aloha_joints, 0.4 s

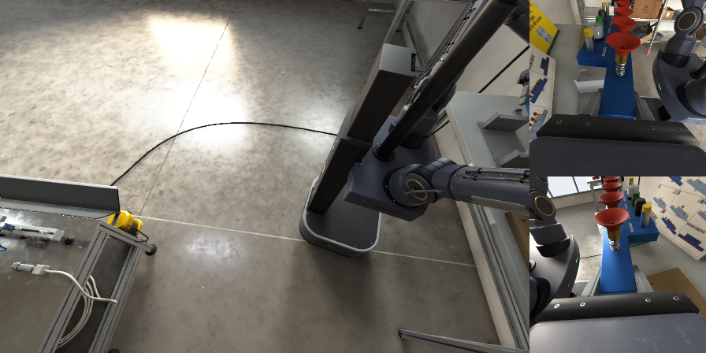R joints 43 18 30 106 32 72 64, 405 -167 159, 0 87 -50, 100 0 -1, 50. L joints 69 27 53 94 17 83 69, 407 266 162, -1 -87 -50, -100 0 1, 50. Torso joints 480. Base. Camera -302 -673 735, -17 46 -87, 94 35 0
[1.200, 0.466, 0.918, 1.636, 0.300, 1.444, 1.201, 0.45, 0.754, 0.311, 0.527, 1.843, 0.555, 1.261, 1.108, 0.45, 0.480, 0.000, 0.000, 0.000]

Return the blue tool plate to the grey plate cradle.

[1.206, 0.463, 0.919, 1.640, 0.312, 1.444, 1.203, 0.36, 0.763, 0.300, 0.531, 1.852, 0.565, 1.255, 1.080, 0.36, 0.481, 0.030, 0.060, 0.160]
